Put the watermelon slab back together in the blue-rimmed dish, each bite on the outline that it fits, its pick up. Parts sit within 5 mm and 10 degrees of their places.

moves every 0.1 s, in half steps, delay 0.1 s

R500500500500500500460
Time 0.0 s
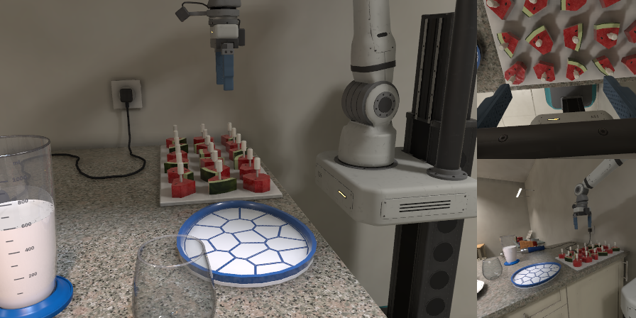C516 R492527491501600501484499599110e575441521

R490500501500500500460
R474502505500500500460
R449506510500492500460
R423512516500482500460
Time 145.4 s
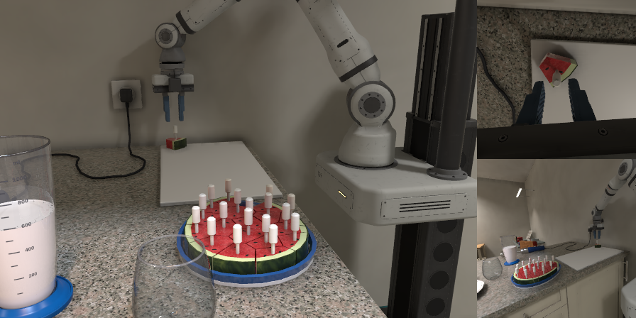C516 R454558554500600500595500530028e534455536

R502514500
R502528500
R500538500
R500538500500500500481
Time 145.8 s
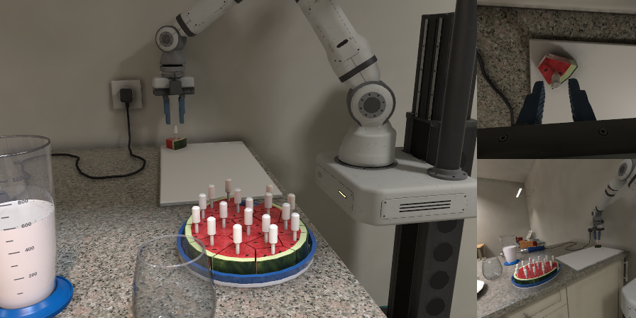C516 R455561554500600500595500530028e533456536

R500526500
R500514500
hold
hold
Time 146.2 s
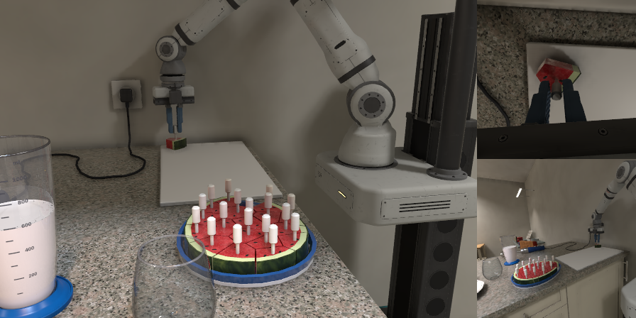C516 R454567554500600500595500530011e531457537

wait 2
R502482500
R503462496
R509434479500494500500
R517420460500486500500
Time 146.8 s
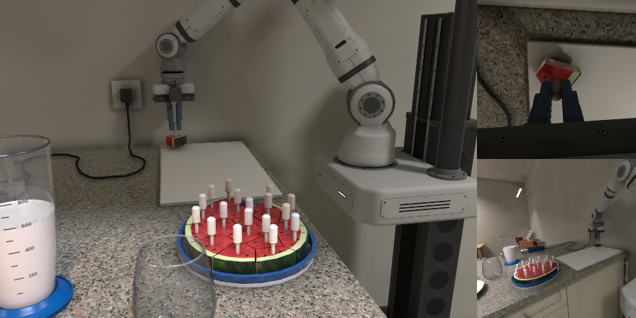C516 R455562553500600500595500530011e534455535

R526428436500476500500
R534448417500468500500
R539468407500464500500
R541482404500462500500
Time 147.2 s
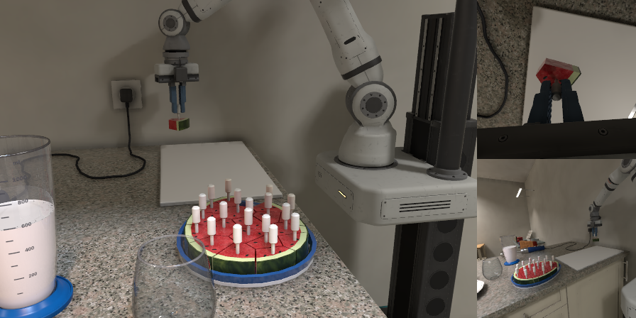C516 R461548538500600500588500548011e545449528

R541492404500462500500
R541498404500462498500
R540498402500464498500
R540498402498464500500
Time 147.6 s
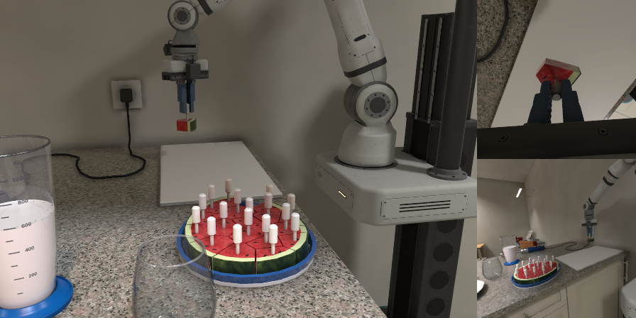C516 R469547518501600501571499570011e553446522

R541500404498462500500
R541500404500462500500
R540500402500462498500
R542500402498462498500
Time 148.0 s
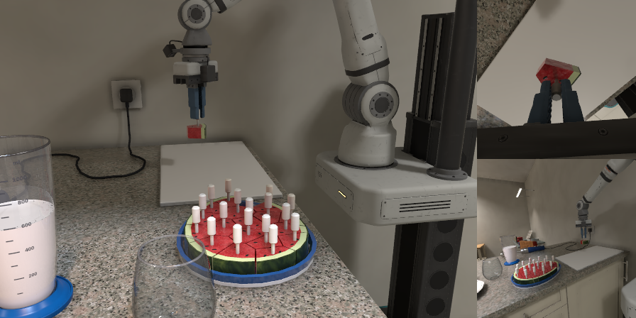C516 R477547498500600501550499587011e558445517

R541500404498462500500
R541498404498464500500
R540498402500464500500
R540500402500462500500
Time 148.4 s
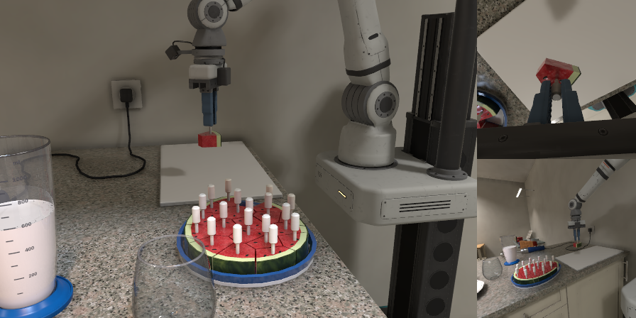C516 R486547478500600501524499597011e560445512

R541500404500462498500
R541498404498462498500
R539500405498462500500
R541500404500464500500
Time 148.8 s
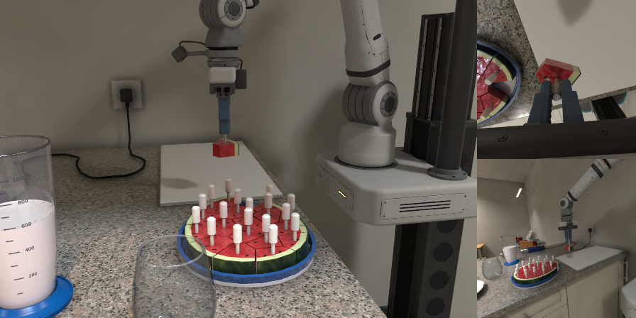C516 R494547457500600501496499600011e561446505

R542500402500464498500
R541504404498466498500
R529530426498474500500
R518556453500482500500
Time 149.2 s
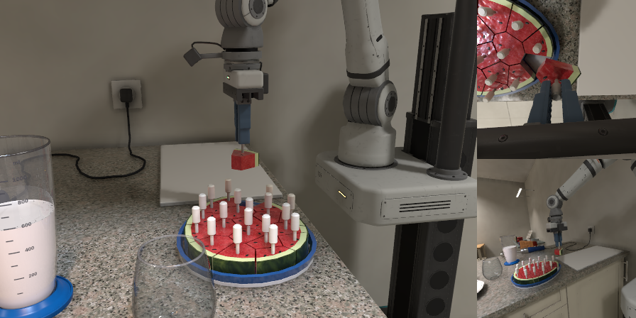C516 R502547439501600501474499597011e560447499

R507560479500490500500
R503544494
R502520500
R500506502
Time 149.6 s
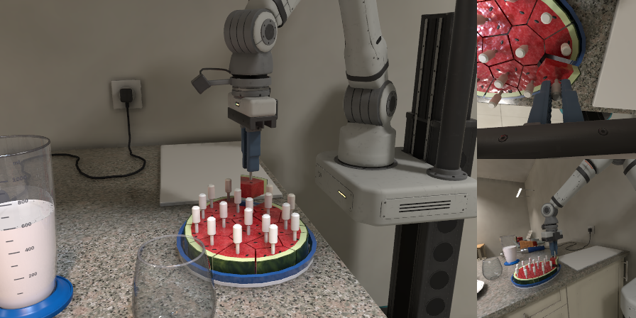C516 R504558433500600501466499594011e557451492

hold
hold
R500498500
hold
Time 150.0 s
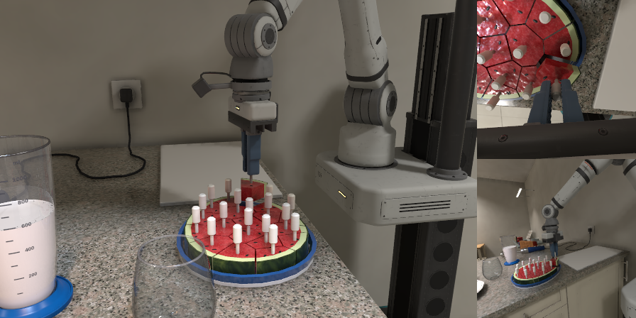C516 R504559433500600501466499594011e556451492

R500502500
R500508500
R500518500
R500528498
R498532496
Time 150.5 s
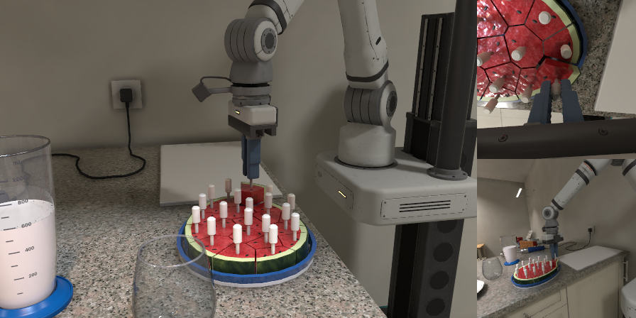C516 R504562433500600501466499594011e555452490

R498528496
R498520498
R500512500
hold
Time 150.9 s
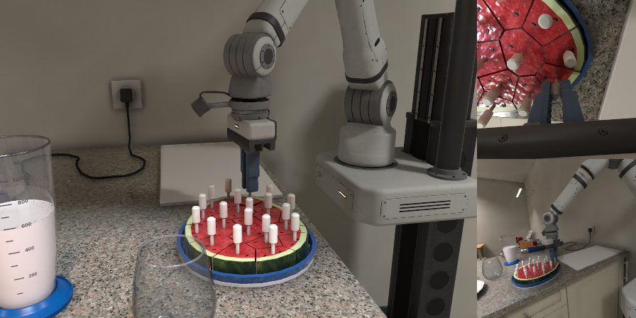C516 R504567432500600501466499594011e553453488

R500502500
R500500500500500500511
hold
hold
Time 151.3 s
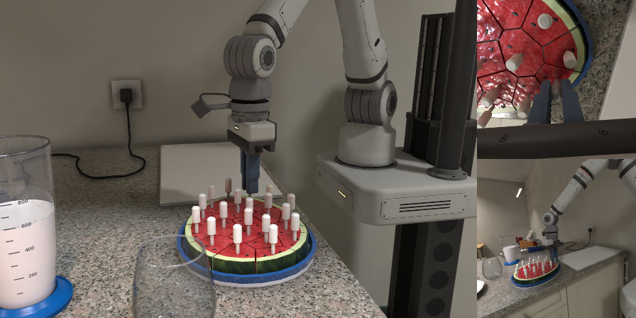C516 R504567432500600501466499594016e553453488

hold
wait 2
R500478500
R500450500500500500540
R502420502500500500540
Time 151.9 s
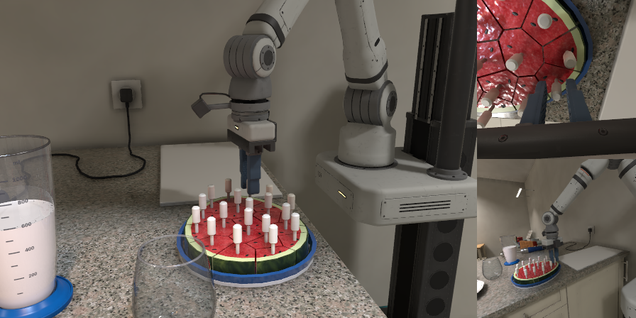C516 R504564432500600501466499594022e555452490

R507402507500500500540
R516394518500500500540
R526400531500500500540
R538424546500500500540
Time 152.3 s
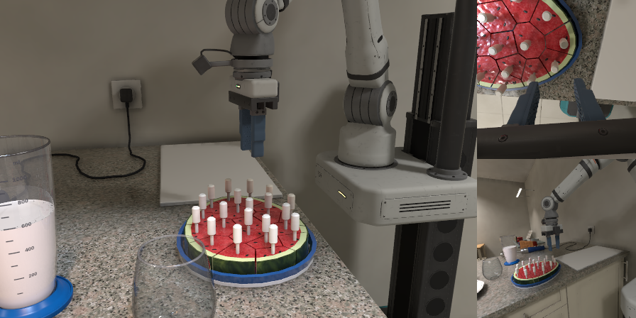C516 R506544435500600501466499594050e563446500

R547452553500500498540
R540474545500500498540
R528490531502500500538
R512500515
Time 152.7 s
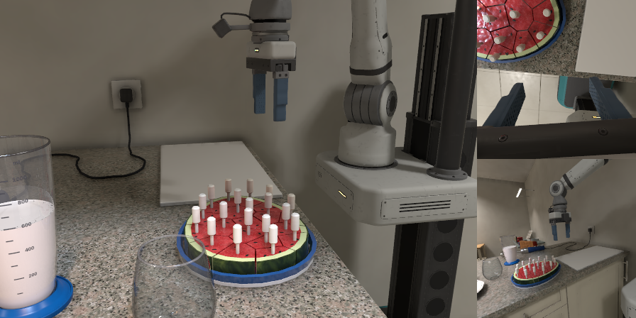C516 R514535444500600500466500594081e571443509

hold
hold
R500498500
hold
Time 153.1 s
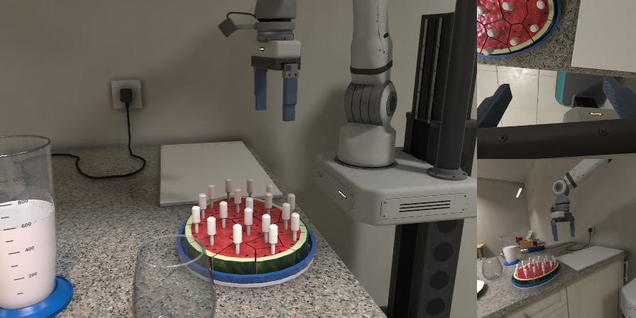C516 R515535446500600501466499594110e572443510

hold
hold
hold
hold
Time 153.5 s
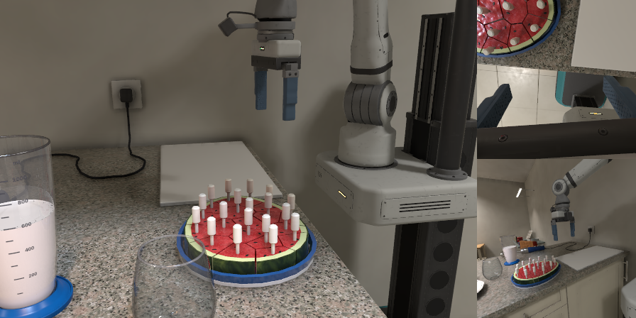C516 R515535446500600501466499594110e572442510

hold
hold
hold
hold
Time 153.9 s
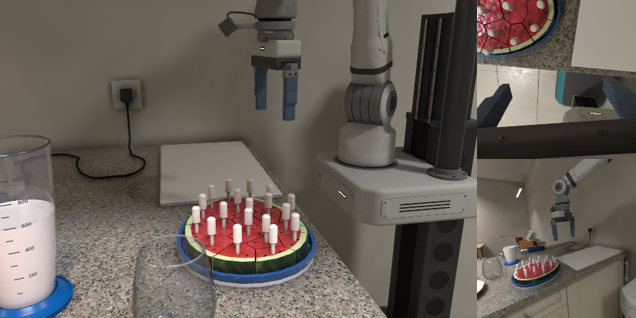C516 R515535446500600501466499594110e572442510

hold
hold
R500500500
done
